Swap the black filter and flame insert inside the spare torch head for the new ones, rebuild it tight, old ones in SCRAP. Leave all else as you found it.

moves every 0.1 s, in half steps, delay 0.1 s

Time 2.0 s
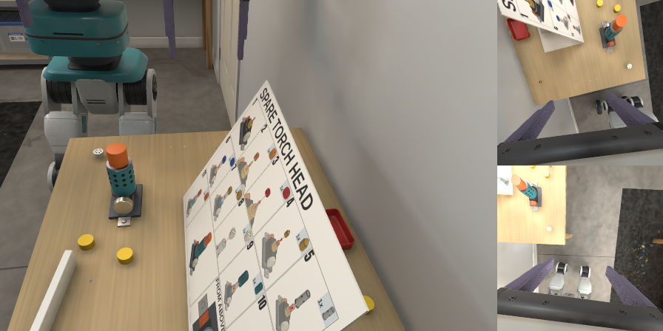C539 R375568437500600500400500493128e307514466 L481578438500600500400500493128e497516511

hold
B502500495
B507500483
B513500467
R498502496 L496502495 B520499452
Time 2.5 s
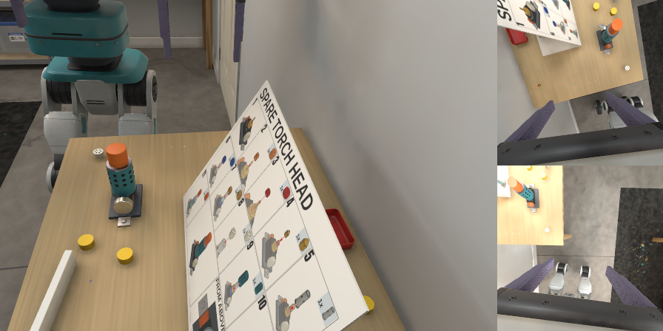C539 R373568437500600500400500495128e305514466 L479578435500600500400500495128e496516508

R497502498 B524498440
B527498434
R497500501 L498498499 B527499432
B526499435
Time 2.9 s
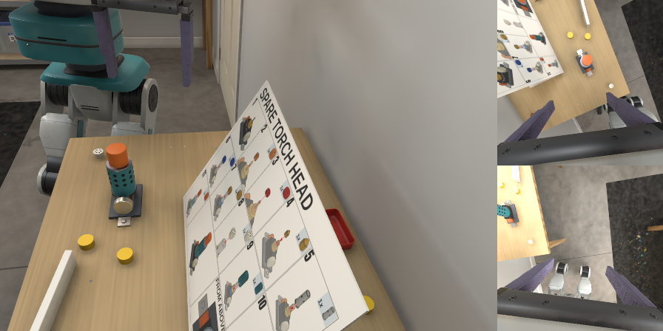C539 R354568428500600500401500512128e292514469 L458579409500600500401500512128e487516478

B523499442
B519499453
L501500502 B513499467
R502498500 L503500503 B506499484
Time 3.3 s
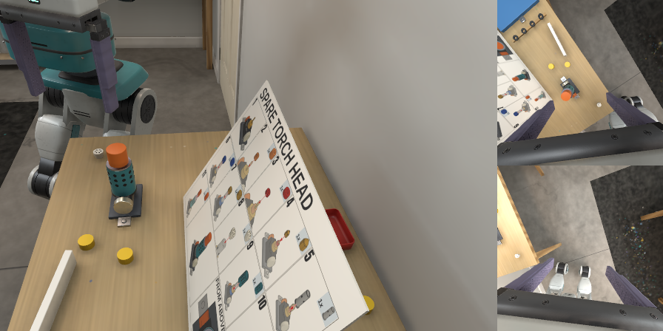C539 R331568423500600500405500531128e279514475 L429578384500600500405500531128e473516448

R504498501 L505500503
hold
hold
hold
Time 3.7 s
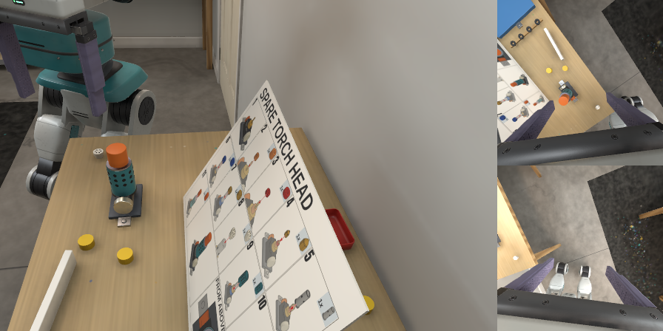C539 R330568423500600500405500532128e277514476 L428578383500600500405500532128e470516444

hold
hold
L504504501500486500460
L508510500500470500460
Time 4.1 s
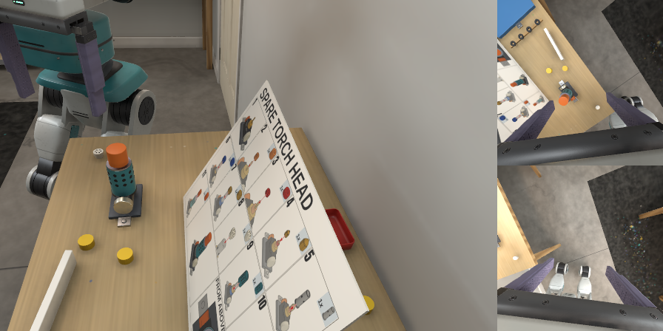C539 R330568423500600500405500532128e278514476 L428579383500600500405500531128e470516445

L510512500500464500460
L510510502500464500500
L510510502500464500500
L510512500500464500460
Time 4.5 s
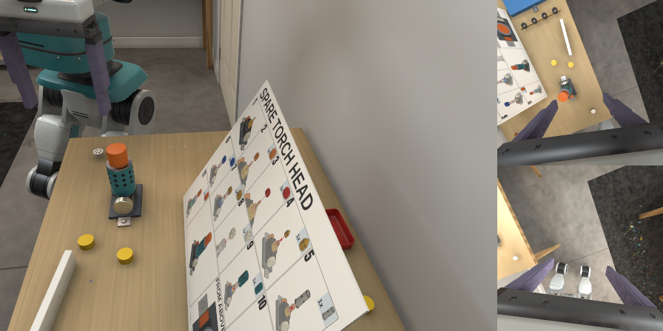C539 R329568423500600500405500532128e278514476 L430581383500600500400500504100e472516445

L510512500500464500464
L510510500500464500500
L510510502500464500500
L510512502500464500500
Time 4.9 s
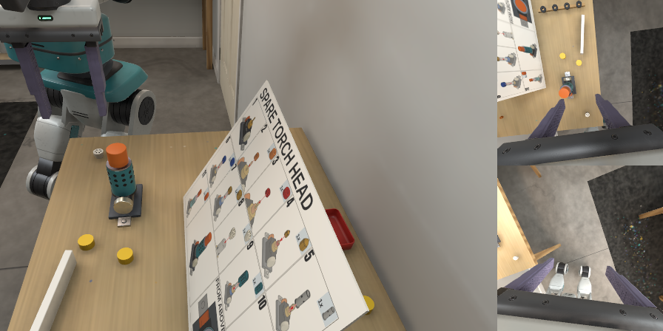C539 R329568423500600500405500532128e278514476 L432583383500600500402500480076e473516446

L510512500500464500500
L510510500500464500500
L510510500500464500500
L510512500500464500500
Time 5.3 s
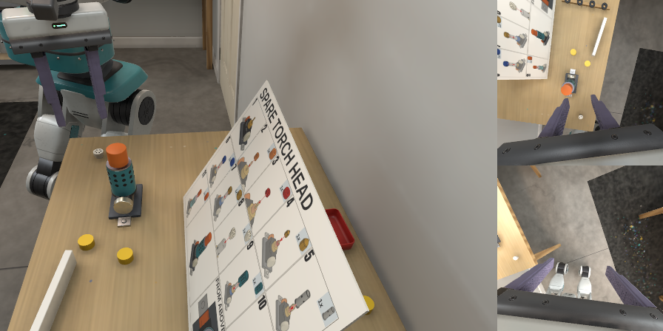C539 R329568423500600500405500532128e278514476 L434586383500600500413500451054e473516447

L510512500500464500500
L512512502500464500500
L510510502500464500500
L510510500500464500500
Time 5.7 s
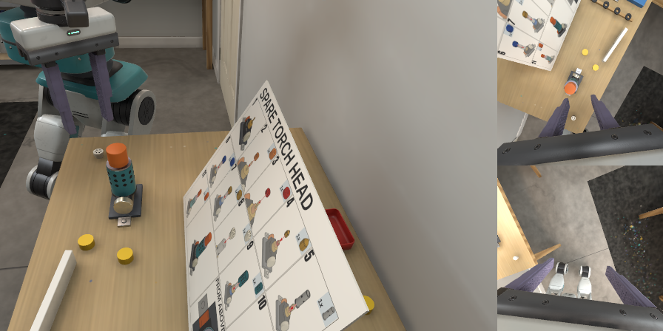C539 R329568423500600500405500532128e278514476 L437588384500600500430500429054e474517448

L510510500500464500500
L510512502500464500500
L510512502500464500500
L510512500500464500500
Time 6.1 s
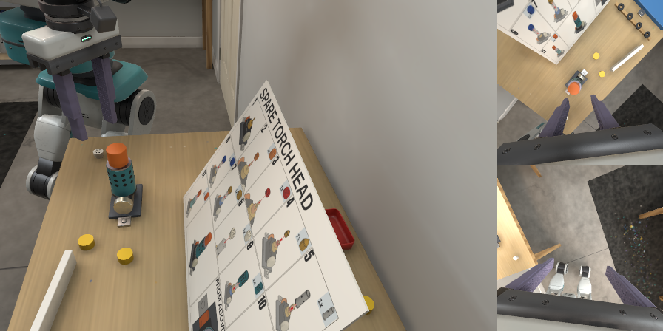C539 R329568423500600500405500532128e278514476 L439591384500600500452500412054e475516449

L510510500500464500500
L510510500500464500500
L510510500500464500500
L510512500500464500500
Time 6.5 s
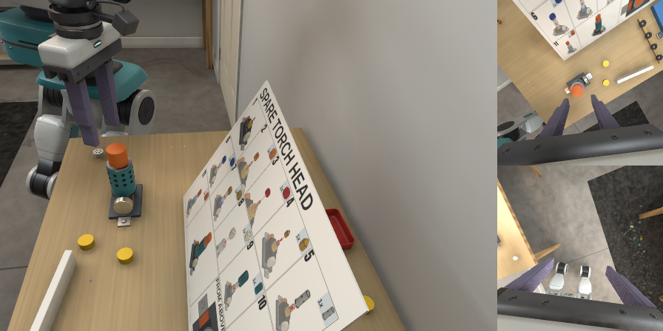C539 R329568423500600500405500532128e278514476 L441593384500600500478500402054e476516450

L510512500500464500500
L510510502500464500500
L510510502500466500500
L508510500500468500500
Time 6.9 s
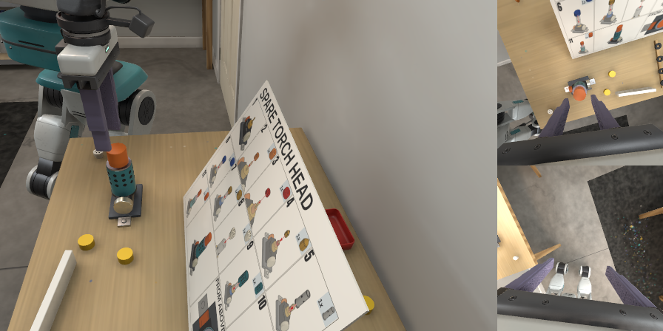C539 R329568423500600500405500532128e278514476 L443596384500600500506500400054e476516450

L506506499500480500500
hold
hold
hold
hold
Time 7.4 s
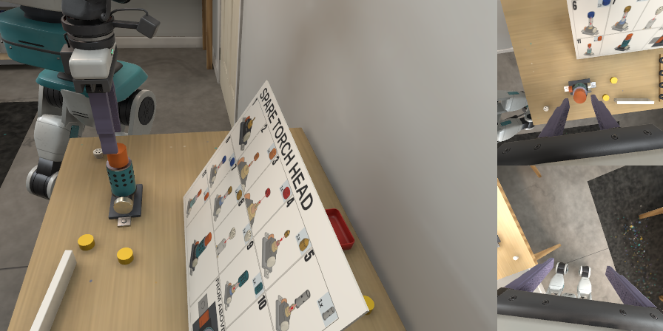C539 R329568423500600500405500532128e278514476 L444597384500600500518500402054e476516451

L504512501
L506524501
L506538501
L502544500
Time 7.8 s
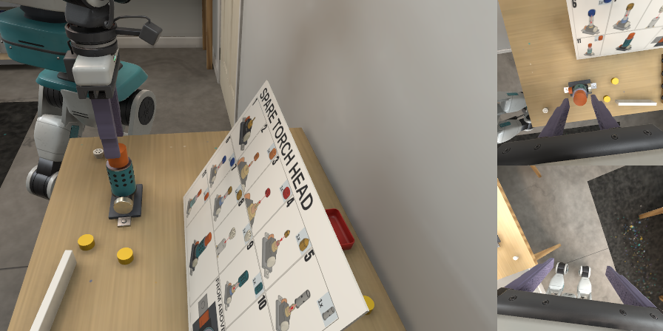C539 R329568423500600500405500532128e278514476 L445600384500600500517500401054e477517451

L500534500
L500516500
hold
L500502500
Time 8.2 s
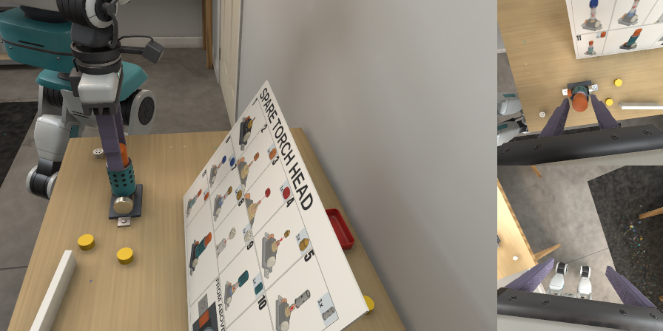C539 R329568423500600500405500532128e278514476 L445606384500600500517500402054e477519449

L500500500500500500460
L500500500500500500460
L500500500500500500460
L500502500
L500502500500500500460
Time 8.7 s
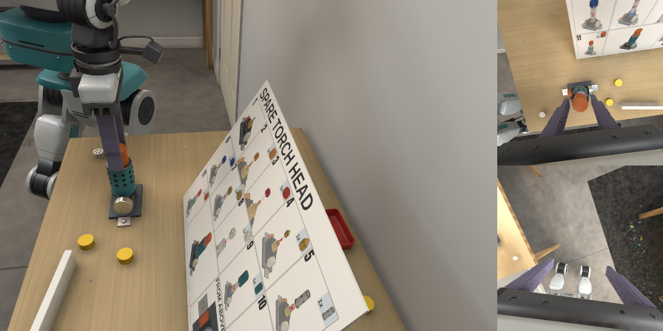C539 R329568423500600500405500532128e278514476 L445606384500600500517500402041e477519449

L500500500500500500466
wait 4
L500492500
L500482500
L500470500
L500456500
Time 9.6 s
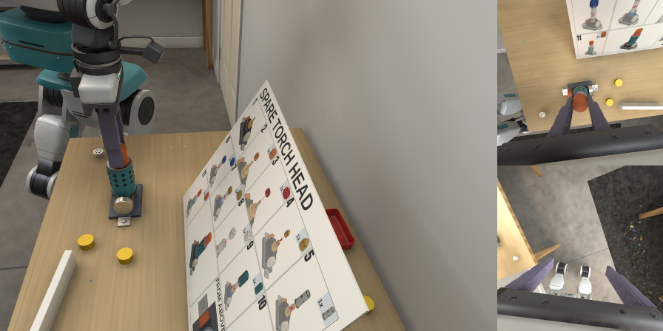C539 R330568423500600500405500532128e278514476 L445606384499600500517501402034e478519450

L500446500500500498500
L500432500
L500426500
L502434502
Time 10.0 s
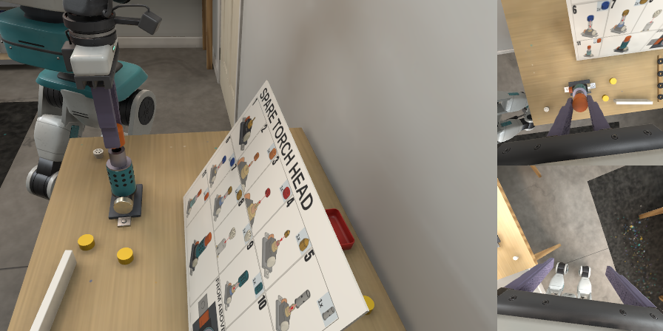C539 R330568423500600500405500532128e278514476 L445595384500600500517500402034e477515452

L513468509
L527510518
L538548524
L541570527e549550522
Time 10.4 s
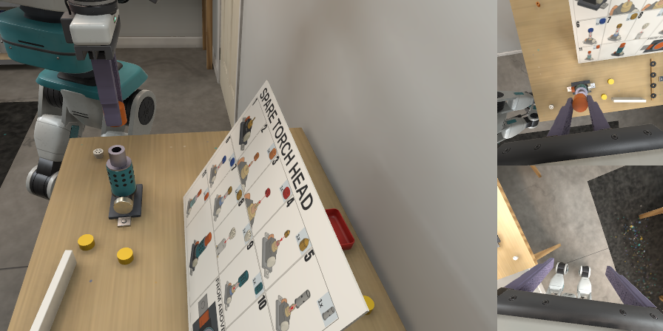C539 R329568423500600500405500532128e278514476 L448586386500600500517500402034e478514455

L543582529e550558525
L545586530
L543588529
L538590526
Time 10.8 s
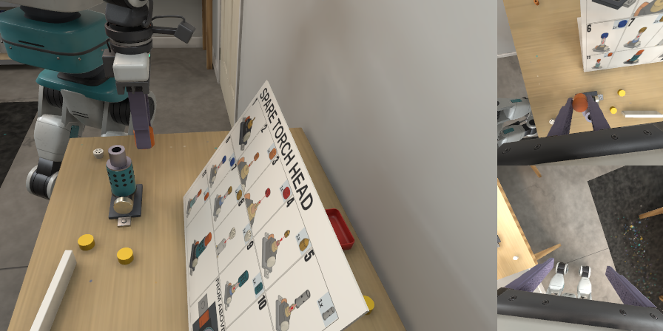C539 R330568423500600500405500532128e278514476 L456601392500600500517500402034e489526460

L525592517
L513592509
L504580503
L500560500
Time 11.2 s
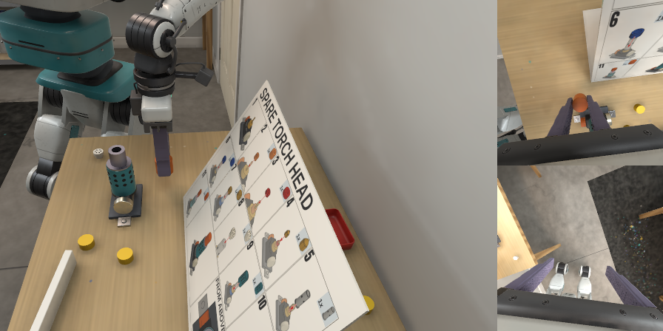C539 R329568423500600500405500532128e277514476 L463623396500600500517500401034e494538462

L500536498
L500518498
hold
hold
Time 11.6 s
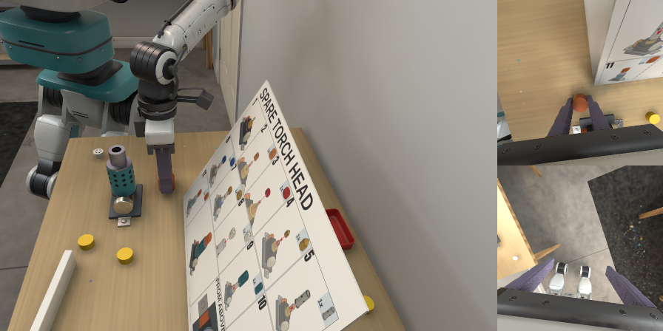C539 R329568423500600500405500532128e278514476 L463632396500600500517500401034e494541461

L500500500500500500515
hold
hold
hold
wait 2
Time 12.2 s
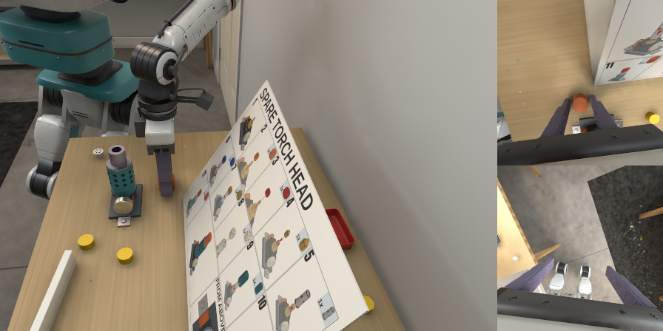C539 R329568423500600500405500532128e278514476 L463632396500600500517500401049e494542461

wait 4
L500496500
L500484500
L500468500
L498442500
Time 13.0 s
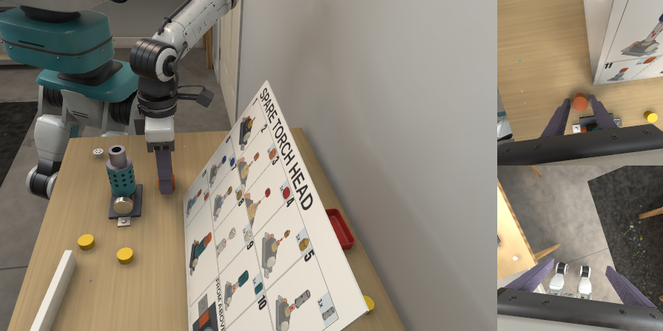C539 R329568423500600500405500532128e278514476 L463630396500600500517500401049e494541461

L496418499
L486408491e487452502
L471406480500500500496e474440487
L459410473
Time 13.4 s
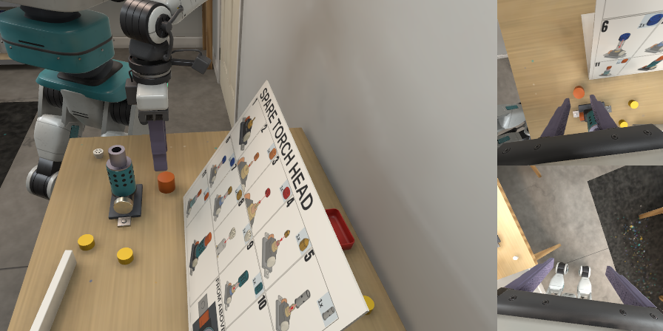C539 R330568423500600500405500532128e278514476 L462615395500600500517500402049e493534463

L451414468
L450420467
L453428470
L460454474
